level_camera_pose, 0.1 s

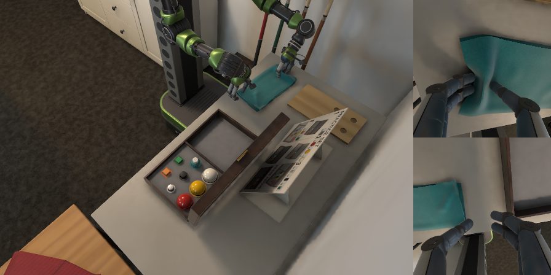R 116 998 806, 0 100 0, -75 0 -66, 31, tips 0 -24 145, 12 23 146, -12 23 146. L 352 1101 1014, -13 99 -12, -73 -17 -66, 25, tips 0 21 146, 12 -21 146, -12 -21 146. Base. Camera 1120, -2 86 50, 100 3 0
R529749451500600500425500434031t500500500i500500500m500500500 L588775504487599488427483434025t500500500i500500500m500500500 B500500500

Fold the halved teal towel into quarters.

Rt500499500m500501500 L587775503484598485428478434017t500495500i500504500m500504501
